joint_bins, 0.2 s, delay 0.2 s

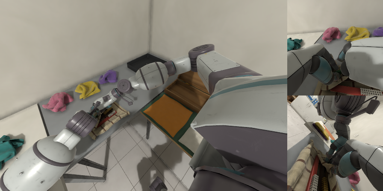R joints 96 61 -98 115 127 -12 -83, 635 -88 867, 39 38 -84, 4 90 43, 0, tips 21 47 154, 30 63 155, 6 59 154. L joints 72 30 -71 122 13 -97 109, 631 -34 844, 17 -30 -94, -88 -48 0, 13, tips 22 -42 153, 29 -71 154, 5 -79 155. Torso joints 453. Base. Head -45 48. Camera 186 -56 1408, 47 -47 -74, -71 -71 0

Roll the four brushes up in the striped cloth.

128 128 128 128 128 128 128 0 128 128 128 128 128 128 128 128 128 127 130 129 130 128 128 128 0 128 128 128 128 128 128 128 128 128 128 128 128 128 128 128
